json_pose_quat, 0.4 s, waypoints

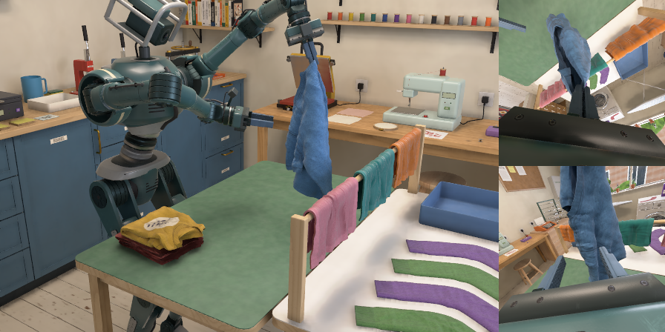R 467 116 1109, 85 51 -14, 51 -86 -1, 64. L 600 155 1311, 43 -6 -90, 70 65 29, 2. Base. Camera 1316 -1307 1534, -52 79 -33, 84 55 0
{"right": {"position": [0.467, 0.116, 1.109], "rotation": [0.176, -0.729, -0.198, -0.632], "gripper": 0.064}, "left": {"position": [0.600, 0.155, 1.311], "rotation": [0.212, 0.411, 0.884, 0.063], "gripper": 0.002}, "base": [0.000, 0.000, 0.000]}

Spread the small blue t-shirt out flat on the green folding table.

{"right": {"position": [0.464, 0.105, 1.108]}, "left": {"position": [0.600, 0.154, 1.311], "rotation": [0.206, 0.333, 0.917, 0.080], "gripper": 0.000}}
